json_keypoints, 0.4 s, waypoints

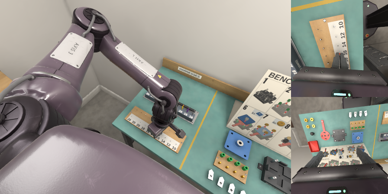R 482 -353 322, 0 0 -100, 0 100 0, 110. L 346 125 22, 0 0 -100, -97 24 0, 3. Base. Head 35 54. Camera 115 41 642, 47 33 -81, 57 -82 0
{"right": {"points": [482.4, -353.4, 441.8, 482.2, -418.2, 321.7, 482.1, -288.2, 321.9]}, "left": {"points": [346.3, 125.6, 141.6, 335.1, 128.2, 21.6, 357.6, 122.6, 21.6]}, "base": [0.0, 0.0, 0.000], "head": [0.610, 0.949]}

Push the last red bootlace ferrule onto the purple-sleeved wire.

{"right": {"points": [482.1, -353.3, 441.9, 482.0, -418.2, 321.8, 482.0, -288.2, 321.9]}, "left": {"points": [359.7, 120.9, 203.3, 350.1, 123.3, 83.3, 369.5, 118.4, 83.3]}, "base": [0.1, 0.0, 0.000], "head": [0.608, 0.949]}
